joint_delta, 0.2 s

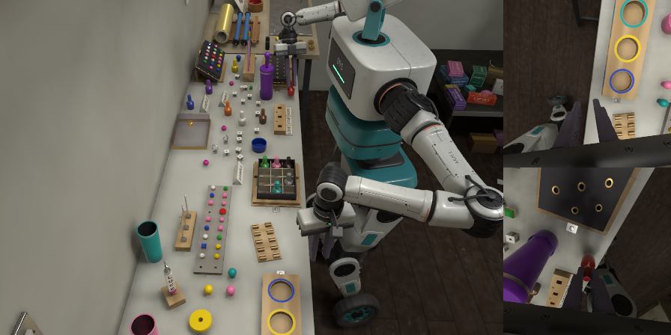R joints 98 128 -113 113 -77 83 -107, 154 -472 71, 0 42 -91, -100 0 0, 14. L joints 118 98 -122 127 -95 90 -57, 299 419 123, 0 0 -100, 100 5 0, 25. Torso joints 385. Base. Camera 578 1018 1029, -12 -72 -69, -99 17 0

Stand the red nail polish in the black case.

R493508569529524555525486 B500500500
